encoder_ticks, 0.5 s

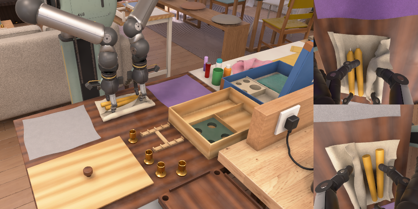R joints 100 20 -116 83 -72 22 -18, 543 -118 837, -18 4 -98, -97 16 18, 56, tips 0 -38 145, 23 102 129, 0 36 146, -23 102 129. L joints 106 0 -126 75 -61 30 -23, 564 13 849, -11 1 -99, 98 -14 -11, 25, tips 0 22 145, 23 -103 129, 0 -20 146, -23 -98 133. Torso joints 677. Base. Camera 1503 -515 1505, -70 46 -55, 55 83 0
3186,2272,731,2992,1231,2299,1843,56,0,-38,145,23,102,129,0,36,146,-23,102,129,3257,2049,615,2896,1349,2394,1782,25,0,22,145,23,-103,129,0,-20,146,-23,-98,133,677,0,0,2048

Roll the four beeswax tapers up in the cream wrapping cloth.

3186,2271,731,2991,1231,2299,1843,57,0,-38,145,23,102,129,0,37,146,-23,103,129,3261,2056,619,2907,1350,2385,1790,25,0,23,145,23,-103,129,0,-21,146,-23,-102,129,677,0,0,2048
